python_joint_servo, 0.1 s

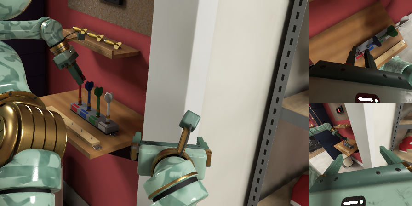R joints -10 38 59 142 -86 81 -54, 366 -303 264, 63 76 -17, 77 -64 0, 110. L joints 90 78 -74 99 -99 71 -45, 564 388 129, 40 -38 -83, -68 -73 0, 25. Torso joints 204. Base. Camera -90 -760 616, 61 69 -39, 77 -63 9
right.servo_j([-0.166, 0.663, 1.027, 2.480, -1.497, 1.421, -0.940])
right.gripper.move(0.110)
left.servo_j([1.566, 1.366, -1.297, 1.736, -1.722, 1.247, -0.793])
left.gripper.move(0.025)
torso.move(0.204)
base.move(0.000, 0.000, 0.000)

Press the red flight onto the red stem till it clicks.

right.servo_j([-0.164, 0.667, 1.023, 2.481, -1.499, 1.417, -0.935])
left.servo_j([1.549, 1.360, -1.305, 1.727, -1.721, 1.227, -0.793])
left.gripper.move(0.000)
